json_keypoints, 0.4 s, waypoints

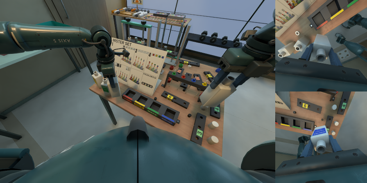R 336 -298 307, 1 1 -100, -10 -99 -1, 51. L 459 127 209, 0 0 -100, -98 -19 0, 51. Base. Head 0 50. Camera 106 0 548, 64 0 -77, 0 -100 0
{"right": {"points": [335.1, -298.7, 427.0, 339.5, -262.8, 307.2, 332.1, -333.2, 306.7]}, "left": {"points": [458.2, 126.8, 328.7, 424.0, 119.9, 208.5, 493.4, 133.6, 208.8]}, "base": [0.0, 0.0, 0.000], "head": [0.001, 0.873]}

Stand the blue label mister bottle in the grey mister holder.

{"right": {"points": [335.2, -298.9, 426.7, 339.3, -264.7, 306.9, 332.3, -331.5, 306.5]}, "left": {"points": [502.6, 64.3, 293.5, 481.2, 38.7, 173.4, 526.1, 89.0, 173.6]}, "base": [-0.2, -0.2, 0.000], "head": [0.001, 0.872]}
